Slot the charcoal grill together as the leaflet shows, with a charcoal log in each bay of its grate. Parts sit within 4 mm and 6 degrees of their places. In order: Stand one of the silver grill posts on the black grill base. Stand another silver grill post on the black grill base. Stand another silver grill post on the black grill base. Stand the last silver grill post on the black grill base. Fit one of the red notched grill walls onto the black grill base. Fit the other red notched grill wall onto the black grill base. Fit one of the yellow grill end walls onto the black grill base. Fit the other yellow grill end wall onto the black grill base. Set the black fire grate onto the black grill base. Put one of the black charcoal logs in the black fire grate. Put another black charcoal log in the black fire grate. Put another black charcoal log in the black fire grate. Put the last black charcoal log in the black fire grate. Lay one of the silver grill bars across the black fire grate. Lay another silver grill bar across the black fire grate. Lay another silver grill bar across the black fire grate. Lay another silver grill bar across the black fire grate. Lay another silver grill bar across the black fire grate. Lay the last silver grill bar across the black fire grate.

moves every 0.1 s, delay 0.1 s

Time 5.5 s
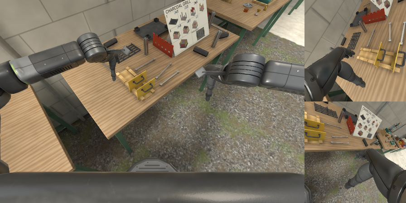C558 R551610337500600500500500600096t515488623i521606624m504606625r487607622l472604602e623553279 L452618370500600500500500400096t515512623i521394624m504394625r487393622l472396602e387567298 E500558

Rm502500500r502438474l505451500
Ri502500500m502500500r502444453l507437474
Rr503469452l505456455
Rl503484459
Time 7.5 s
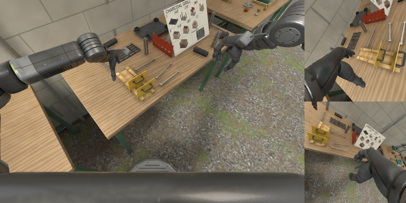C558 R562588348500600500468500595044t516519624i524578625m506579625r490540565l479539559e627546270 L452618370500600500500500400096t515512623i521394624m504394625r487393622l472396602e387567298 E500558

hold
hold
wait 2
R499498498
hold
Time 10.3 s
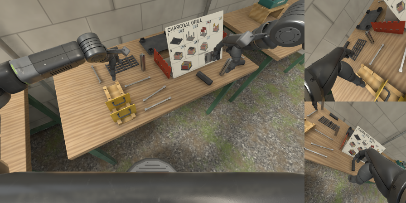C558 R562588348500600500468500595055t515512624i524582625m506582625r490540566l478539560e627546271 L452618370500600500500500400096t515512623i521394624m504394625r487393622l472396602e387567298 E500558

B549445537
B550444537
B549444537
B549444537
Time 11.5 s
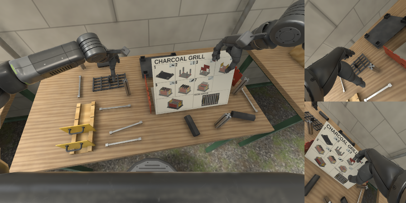C558 R562588348500600500468500595055t515512624i524582625m506582625r490540566l478539560e627546270 L452618370500600500500500400096t515512623i521394624m504394625r487393622l472396602e387567298 E500558

B531463524
B528467522
B525471520
B521475516
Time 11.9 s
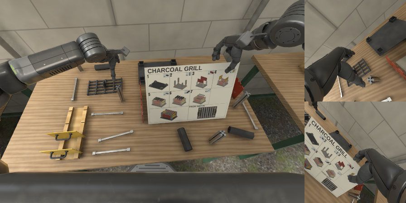C558 R562588348500600500468500595055t515512624i524582625m506582625r490540566l478539560e627546270 L452618370500600500500500400096t515512623i521394624m504394625r487393622l472396602e387567298 E500558

B518479513
B514483511
B510487508
B507492505
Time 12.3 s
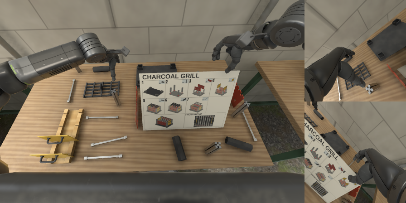C558 R561588347500600500468500595055t515512624i524582625m506582625r490540566l478539560e626546270 L452618369500600500500500400096t515512623i521394624m504394625r487393622l472396602e386567297 E500558

B503497502
hold
hold
hold
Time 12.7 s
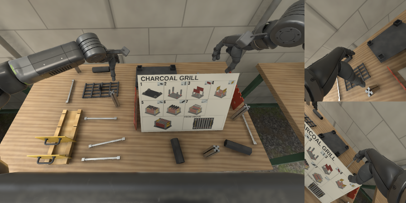C558 R562588347500600500468500595055t515512624i524582625m506582625r490540566l478539560e627546270 L452618369500600500500500400096t515512623i521394624m504394625r487393622l472396602e387567298 E500558

hold
hold
hold
hold
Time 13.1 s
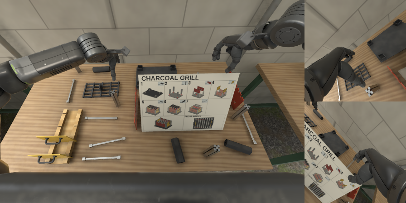C558 R562588348500600500468500595055t515512624i524582625m506582625r490540566l478539560e627546271 L452618370500600500500500400096t515512623i521394624m504394625r487393622l472396602e387567298 E500558

hold
R508499496500499500500
R519500494500498500500
R533502489500496500500
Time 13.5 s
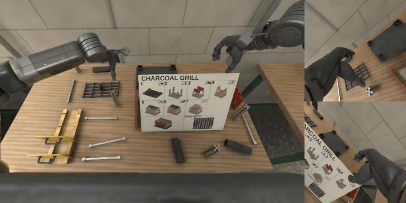C558 R563588347500600500467500594055t515512624i524582625m506582625r490540566l478539560e628546270 L452618370500600500500500400096t515512623i521394624m504394625r487393622l472396602e387567298 E500558

R542504484500494500500 L500499499
R547509476500493500500
R547514471500492500500
R543519466500490500500
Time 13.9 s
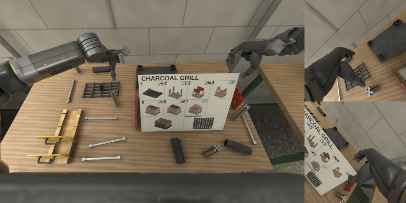C558 R578591342500600500461500592055t515512624i524582625m506582625r490540566l478539560e632548255 L452618370500600500500500400096t515512623i521394624m504394625r487393622l472396602e387567298 E500558

R539523465500489500500
R535530470500488500500
R532537479500487500500
R528544490500486499500
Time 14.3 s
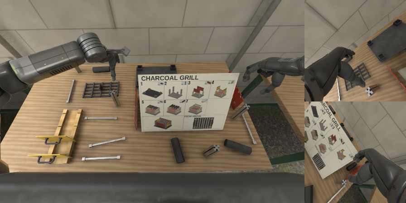C558 R594600329499600500448500585055t515512624i524582625m506582625r490540566l478539560e634549237 L452618370500600500500500400096t515512623i521394624m504394625r487393622l472396602e387567299 E500558

R525548498500485499500
R520547503500486499500
R515542504500489500500
R509533502501493500500
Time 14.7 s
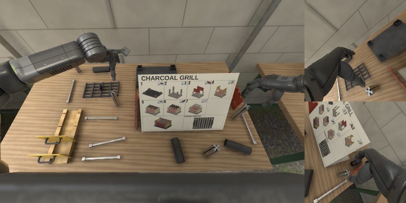C558 R604618327500600500433500574055t515512624i524582625m506582625r490540566l478539560e634549238 L452618370500600500500500400096t515512623i521394624m504394625r487393622l472396602e387567299 E500558

R504522500501496499500
R500511499
R499505499
R499501500500500500500
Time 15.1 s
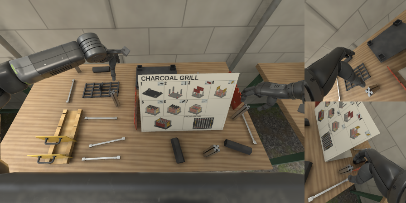C558 R607629328500600500428500569055t515512624i524582625m506582625r490540566l478539560e633551242 L452618370500600500500500400096t515512623i521394624m504394625r487393622l472396602e387567298 E500558

R499499500
hold
hold
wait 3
R498498499
